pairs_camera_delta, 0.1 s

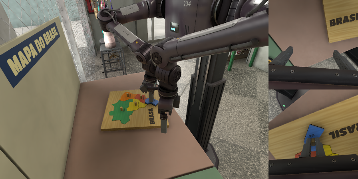R 99 53 859, 9 84 54, -27 54 -80, 11. L 131 120 608, 9 84 54, 33 -54 78, 110. Base. Camera 1382, -9 -84 -54

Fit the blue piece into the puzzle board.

R: position x=+0 y=+6 z=+4 grip=-11 | L: position x=+0 y=+0 z=+0 | base forward=+0 left=+0 turn_left=+0.0
